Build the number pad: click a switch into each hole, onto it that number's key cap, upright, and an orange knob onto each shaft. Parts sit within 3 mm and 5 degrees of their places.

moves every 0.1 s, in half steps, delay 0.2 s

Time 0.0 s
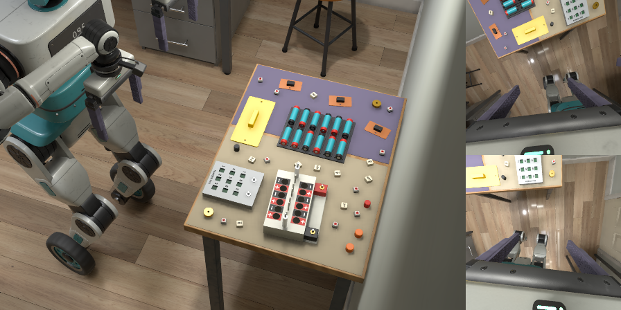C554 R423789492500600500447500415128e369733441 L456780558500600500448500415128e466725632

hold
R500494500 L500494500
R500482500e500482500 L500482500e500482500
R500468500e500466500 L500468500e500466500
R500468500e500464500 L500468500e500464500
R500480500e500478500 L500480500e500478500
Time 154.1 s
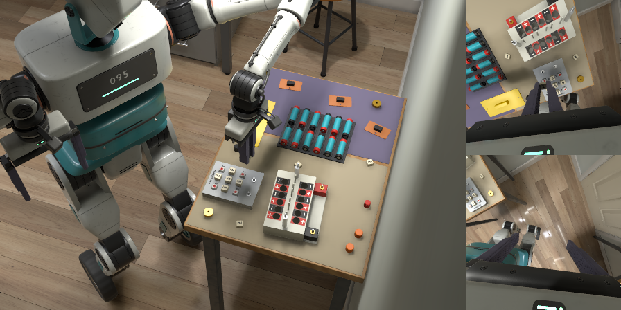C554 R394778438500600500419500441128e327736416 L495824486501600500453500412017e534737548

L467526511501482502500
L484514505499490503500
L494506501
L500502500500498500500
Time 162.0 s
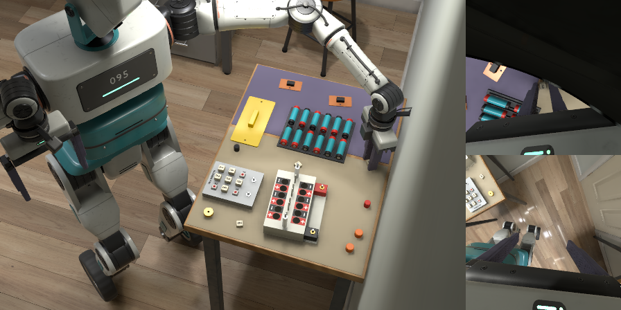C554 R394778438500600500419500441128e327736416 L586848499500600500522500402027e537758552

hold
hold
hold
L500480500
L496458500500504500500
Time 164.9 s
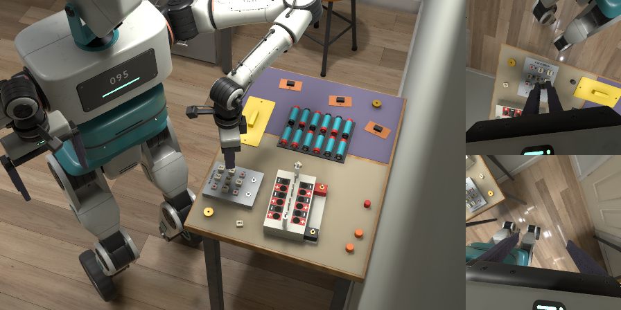C554 R394778438500600500419500441128e327736416 L485828482500600501503499600017e534742536

L472510477498534501500
L485506490500518500500
L493502497500508500500
hold
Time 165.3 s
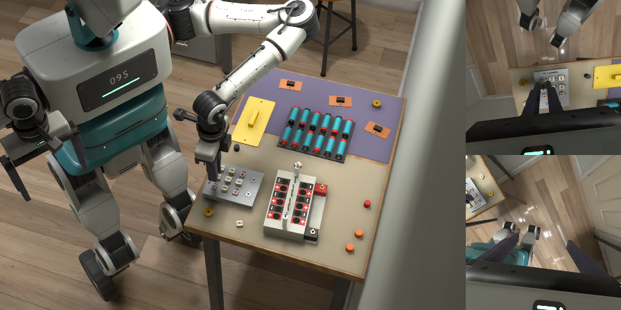C554 R394778438500600500419500441128e327736416 L478830476500600500532500595017e531743526

hold
hold
L501522502
L502540499
L502542499
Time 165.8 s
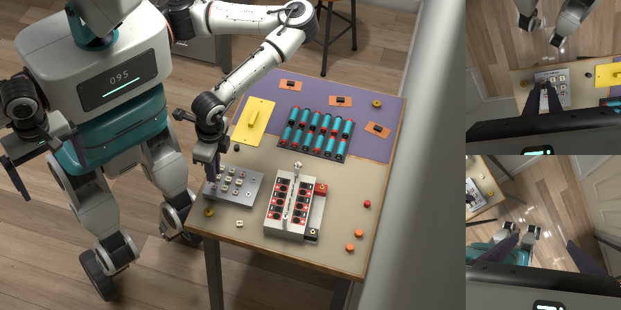C554 R394778438500600500419500441128e327736416 L478830476500600500533500595017e531744526

L500532500
L500522500
L500518500
L502518499
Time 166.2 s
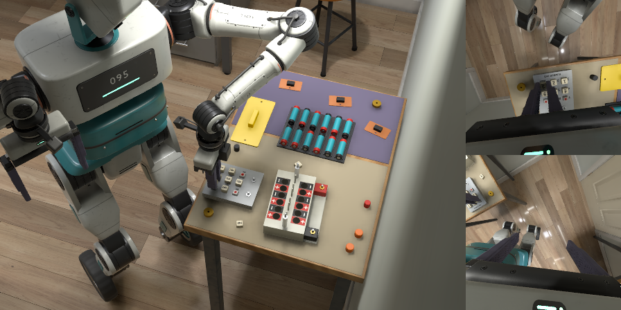C554 R394778438500600500419500441128e327736416 L478838476500600500532500595017e531748524

L502518499
L500520500
L501528502500498500500e499508494
L501530502
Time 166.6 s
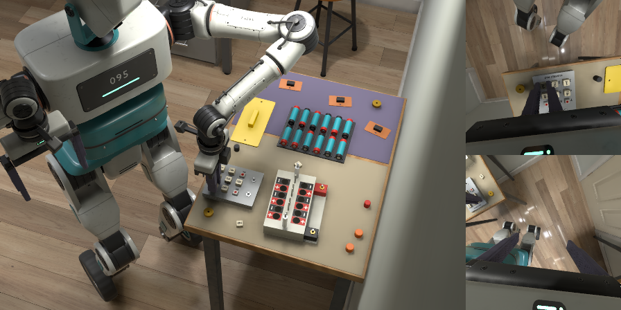C554 R394778438500600500419500441128e327736416 L478841476500600500533500595017e531750523

hold
hold
hold
L501518502
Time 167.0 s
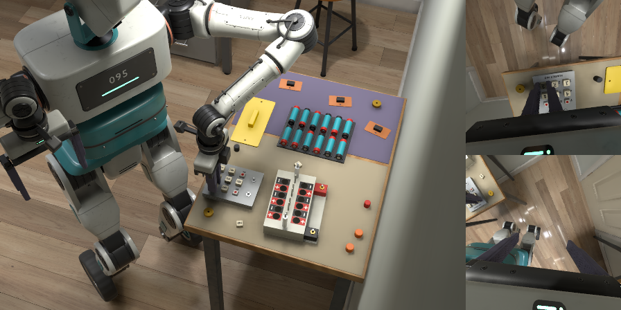C554 R394778438500600500419500441128e327736416 L478841476501600499532500595017e531749523

L501508502
L500502500
L500498500
hold
hold
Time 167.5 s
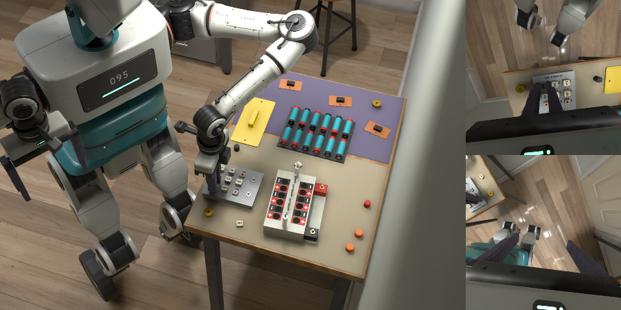C554 R394778438500600500419500441128e327736416 L478841476500600500532500595017e531749523

L500498500500500500510
L500498500500500500503
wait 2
L501498502
hold
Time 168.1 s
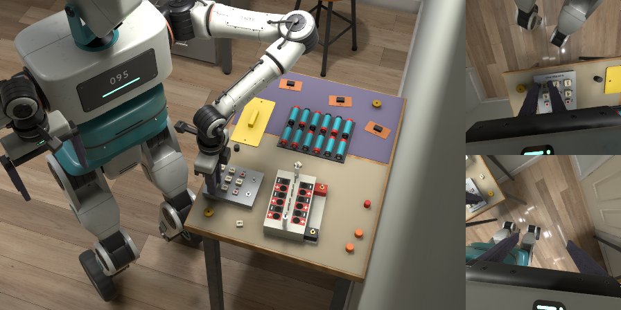C554 R394778438500600500419500441128e327736416 L478841476500600500532500595020e531749523

hold
hold
hold
L500480500
L505458501500502500500
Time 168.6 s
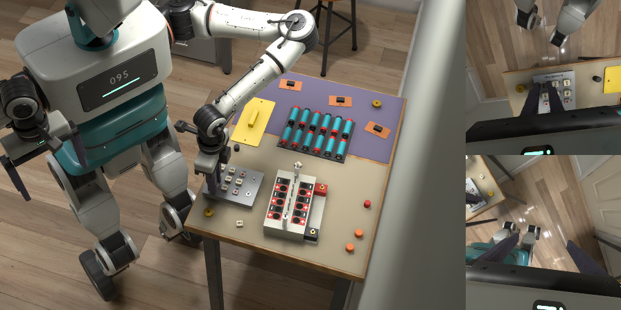C554 R394778438500600500419500441128e327736416 L478841476500600500532500595020e531749523

L528452511500512500500
L555458521500522500507
L580466529500528500500
L595474534500530500500e517502597
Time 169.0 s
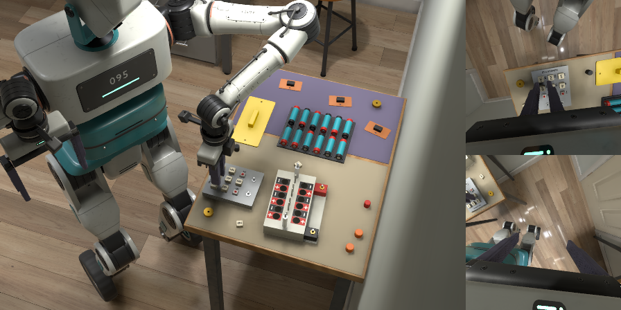C554 R394778438500600500419500441128e327736416 L485831478500600500540500592020e534745533

L599482536500530500500e511506599
L600490538502532499500e505512590
L602498537502532499500e500518577
L602504537502532499500e497520572
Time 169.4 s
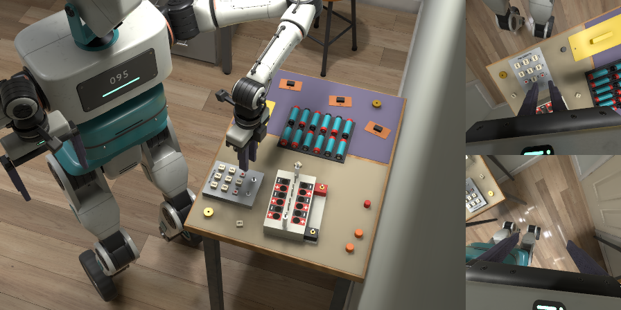C554 R394778438500600500419500441128e327736416 L506827486500600500560501580027e536747555

L600514538502532499500e495524561
L593526535499532498500e493524551
L575534527499528498500e495518534
L554536519501522497500
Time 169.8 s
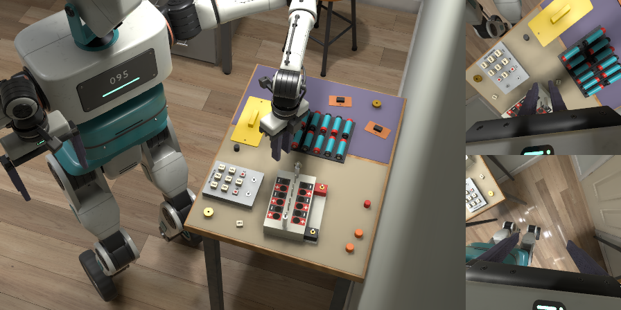C554 R394778438500600500419500441128e327736416 L528830495499600500577501563027e535752569

L531528509501514497500
L515518505
L505508501500502500500
L500502500500502500500
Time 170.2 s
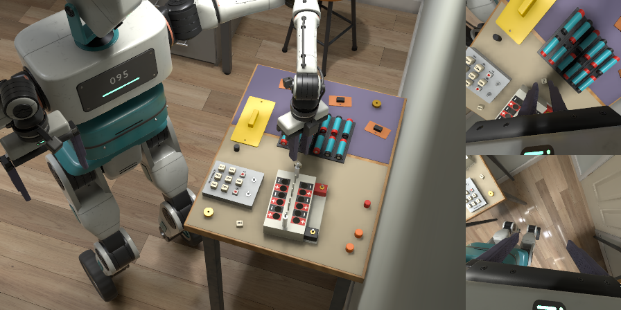C554 R394778438500600500419500441128e327736416 L536836497500600500584500554027e535754571

L499500498
hold
L500504500
L500528500500502500500
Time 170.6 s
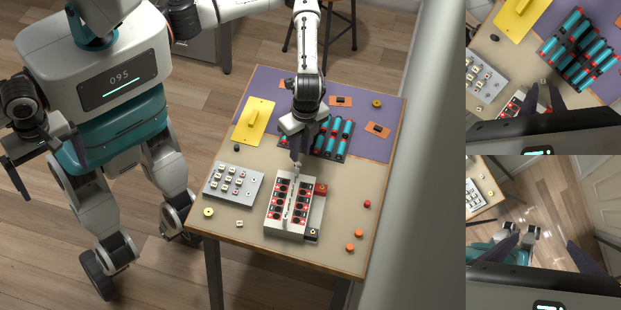C554 R394778438500600500419500441128e327736416 L536836497500600500584500554027e535754571

L499552498
L501552497
L502538499
L500520500
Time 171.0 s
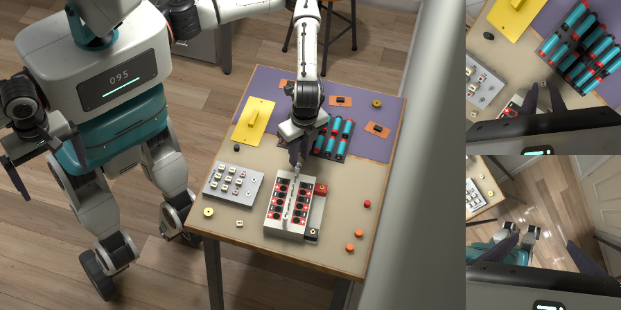C554 R394778438500600500419500441128e327736416 L536845497500600500585500553027e535756569

L498508501
hold
hold
L502500499500500500473
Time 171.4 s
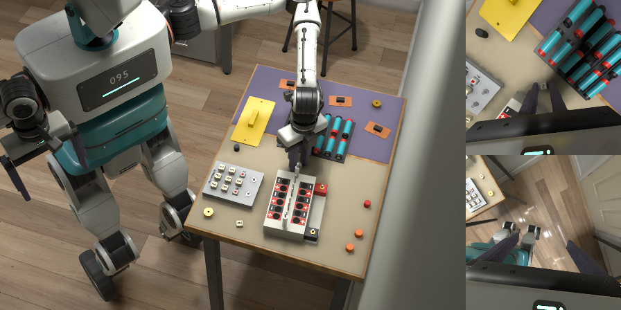C554 R394778438500600500419500441128e327736416 L536848497500600500585500553027e536757569

hold
hold
hold
hold
hold
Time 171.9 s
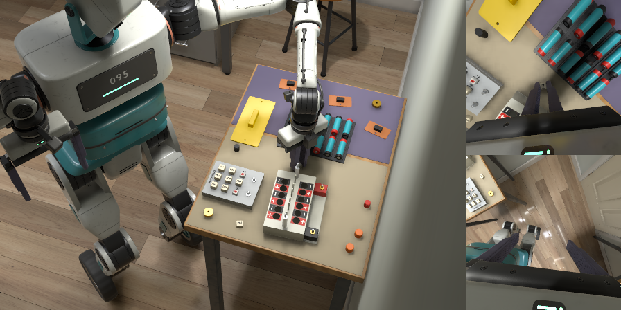C554 R394778438500600500419500441128e327736416 L536848497500600500585500553017e536757568

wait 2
L498478501
L498458501500496500500
L497458499500472500500e498486504
L493468497500444500500e498484501
L488472496500426500500
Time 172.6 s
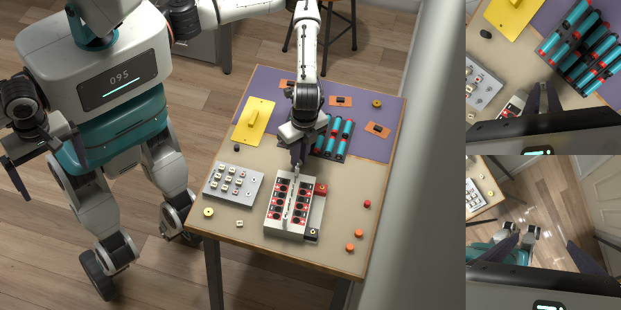C554 R394778438500600500419500441128e327736416 L536842497500600500583500556017e535755570

L481470495500416500500
L478472495500414500500
L474478492501414502500
L470480490501414502500
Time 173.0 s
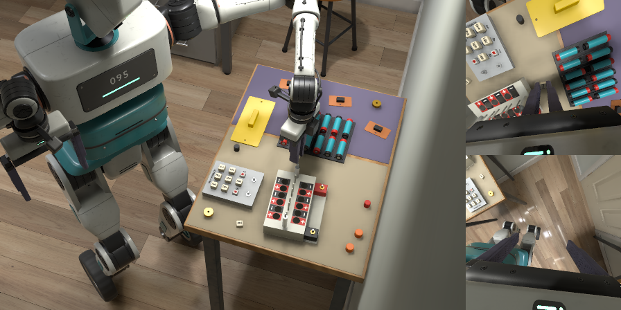C554 R394778438500600500419500441128e327736416 L533835496500600499538500592017e535754570

L469482491500412500500e502488487
L467484492500412500500e501482486
L467488492501414502500
L466490490501414502500
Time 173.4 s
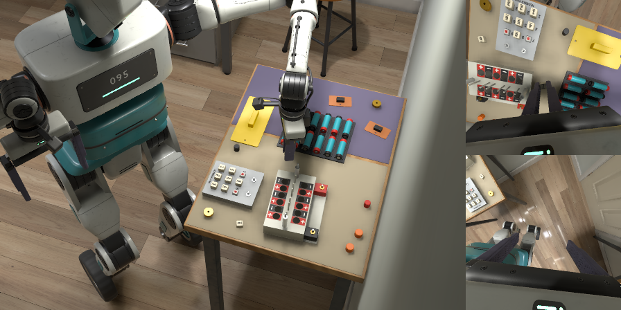C554 R394778438500600500419500441128e327736416 L526831494500600500473500596017e535751568

L466490490500414500500
L466492490500414500500
L466492490500412500500e501488478
L463494490499412503500e500488477
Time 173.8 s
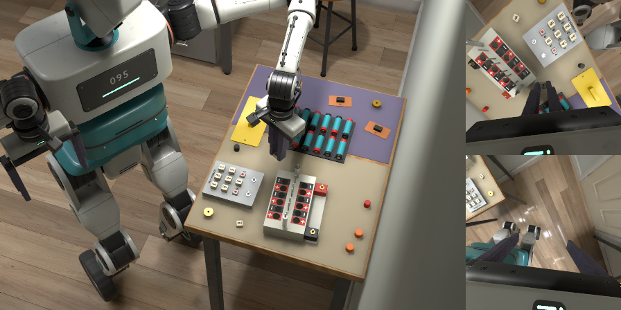C554 R394778438500600500419500441128e327736416 L519829492501600500420500560017e536750564

L465496488498412501500e500488477
L464498491500414500500
L464498491501414502500
L463500490499412503500
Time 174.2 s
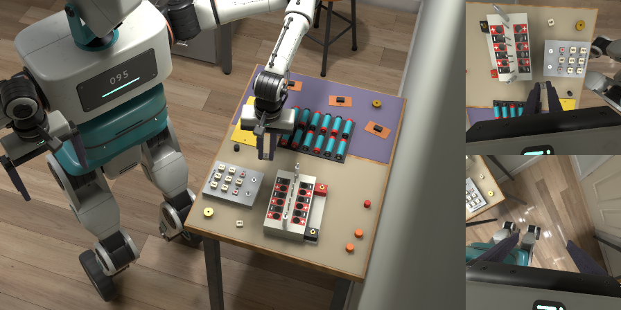C554 R394778438500600500419500441128e327736416 L511827490500600500400500498017e536747559

L465502488498412501500e499488475
L466504490500414500500e497486469
L466506490501416502500e497490469
L472510492501426502500
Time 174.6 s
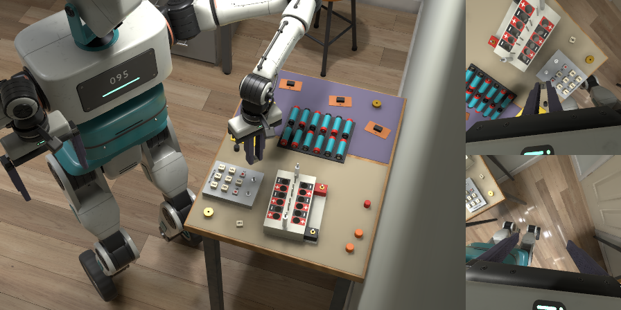C554 R394778438500600500419500441128e327736416 L503828487500600500422500437017e536745552

L480510494500442500500
L489508497499462498500
L495504499500480500500
L497502499498492501500
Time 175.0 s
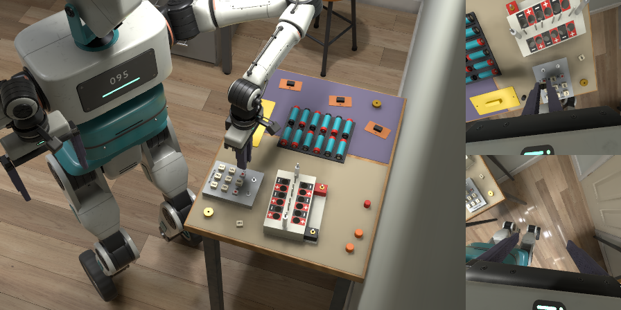C554 R394778438500600500419500441128e327736416 L498830486500600500462500407017e536744548

hold
L500500500500500500500
hold
L500504500
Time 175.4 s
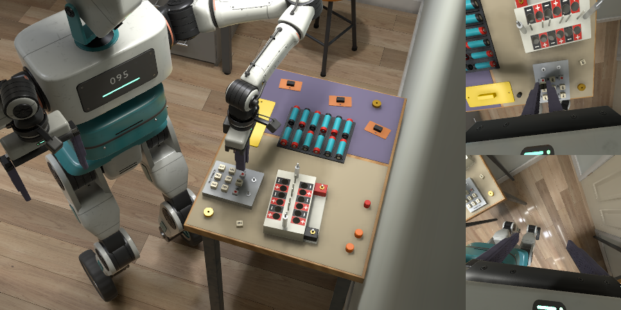C554 R394778438500600500419500441128e327736416 L497830486500600500468500405017e536745548

L500520500500502500500
L499538503
L499540503500502500500
L500532500
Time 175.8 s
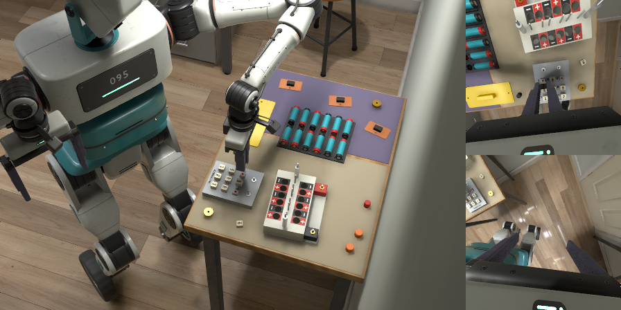C554 R394778438500600500419500441128e327736416 L497833486500600500467500405017e536746547

L502522499
L500518500
L500516500
L500518500
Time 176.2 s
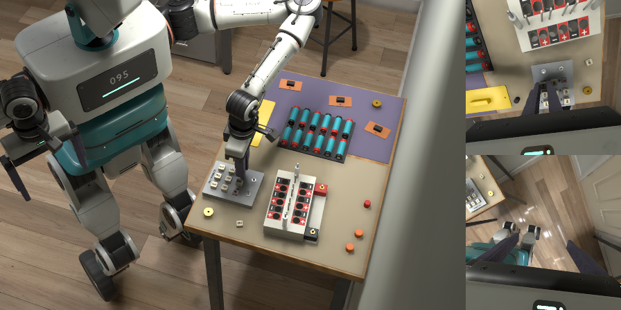C554 R394778438500600500419500441128e327736416 L497840486500600500467500406017e536749546

L500522500e499502491
L500528500
L500530500
hold
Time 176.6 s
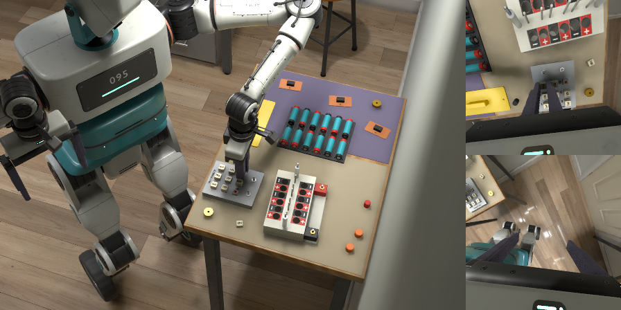C554 R394778438500600500419500441128e327736416 L497841486501600500467500406017e536749545

hold
hold
L500518500
L500508500
L500502500
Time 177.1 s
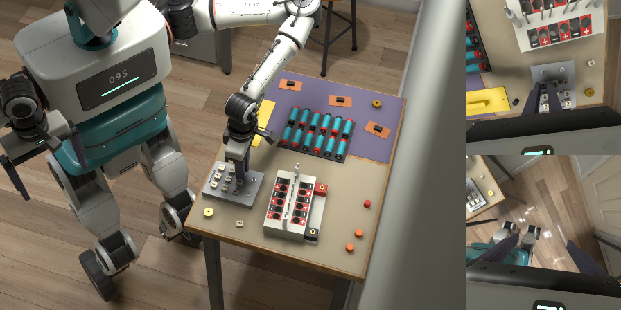C554 R394778438500600500419500441128e327736416 L497841486501600500467500406017e536749545

L500498500
hold
hold
L500498500500500500510
L500498500500500500503
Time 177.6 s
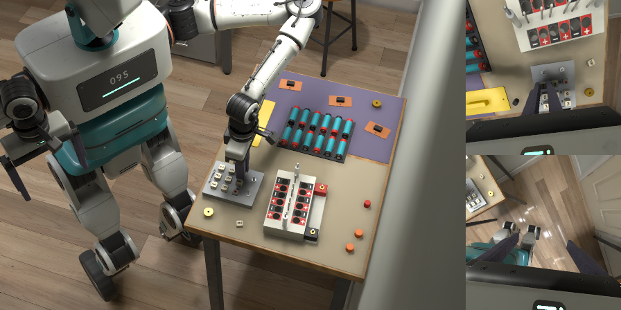C554 R394778438500600500419500441128e327736416 L497841486500600500467500406017e536749545

hold
hold
hold
hold
L500500500
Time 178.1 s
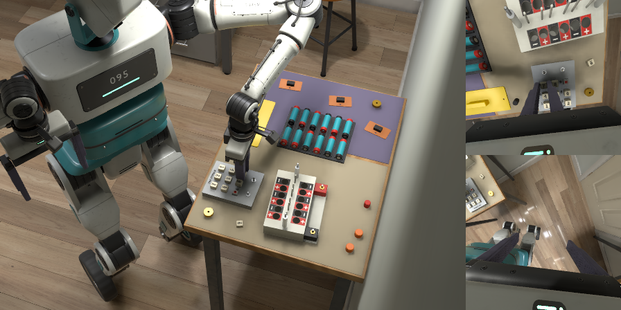C554 R394778438500600500419500441128e327736416 L497841486500600500467500406020e536749545

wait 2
L500478500
L500458496500498500500
L498456473500490500500
L496466447500482500507
L495480421500478500500
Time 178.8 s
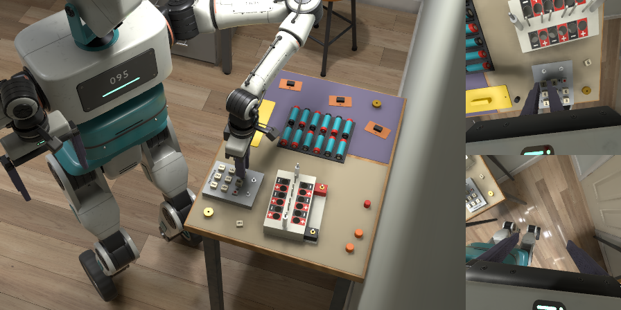C554 R394778438500600500419500441128e327736416 L497835485500600500468500405020e536746545

L493494408500474500500e479488415
L494506405500472500500e475496412
L493512408500474500500e472502419
L493518423498478501500e474510434
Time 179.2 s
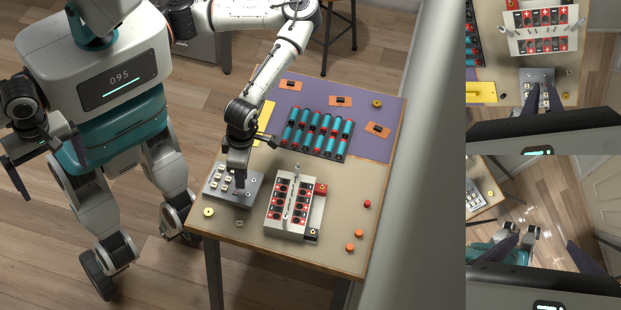C554 R394778438500600500419500441128e327736416 L496831467500600500486500401027e532744527

L497520441497482499500e481516453
L499516463497488499500
L499512482
hold
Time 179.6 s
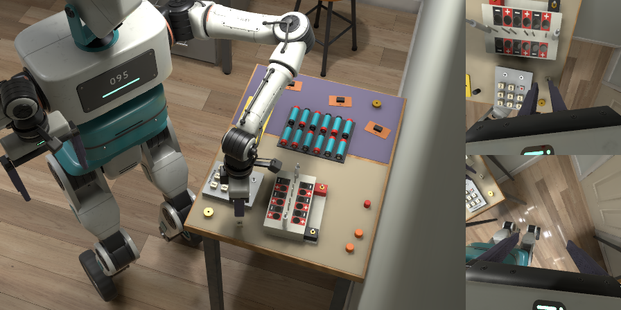C554 R394778438500600500419500441128e327736416 L495835452500600501502501400027e527746515

L502502499
L500500500500498500500
L500500500
hold
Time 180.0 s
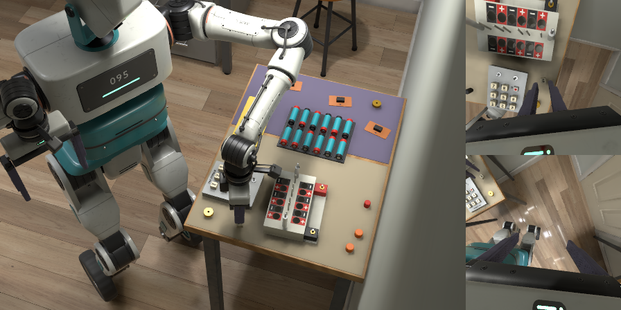C554 R394778438500600500419500441128e327736416 L495836450500600500503500400027e527747515

L500504500500502500500
L500528500500506500500
L500552500500510500500
L500552500500508500500
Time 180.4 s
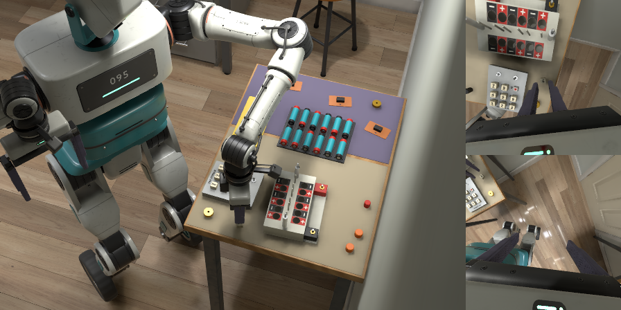C554 R394778438500600500419500441128e327736416 L495837450500600500503500400027e527748514

L500538500
L500522500
L500508500
L500502500
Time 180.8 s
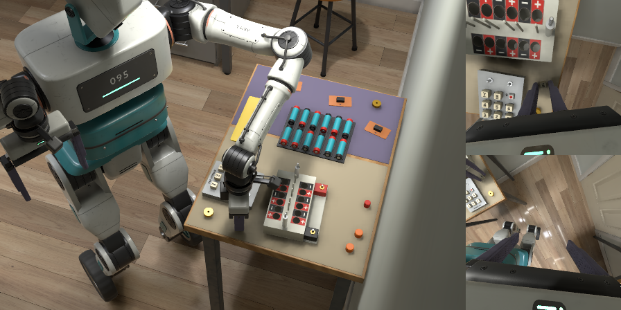C554 R394778438500600500419500441128e327736416 L495847450500600500498500400027e527753513

L500500500500500500473
hold
hold
hold
hold
